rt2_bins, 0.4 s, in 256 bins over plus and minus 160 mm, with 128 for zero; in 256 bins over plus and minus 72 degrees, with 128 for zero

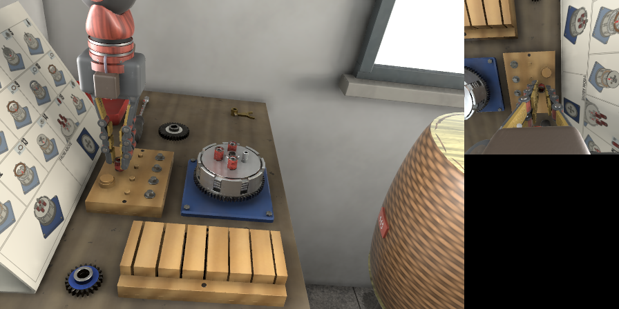R 697 61 887, 0 0 -100, 98 22 0, 14. Base. Camera 432 551 1256, 11 -83 -55, -97 -20 12

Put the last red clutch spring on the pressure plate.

0 113 125 152 128 128 128 240 128 128 128
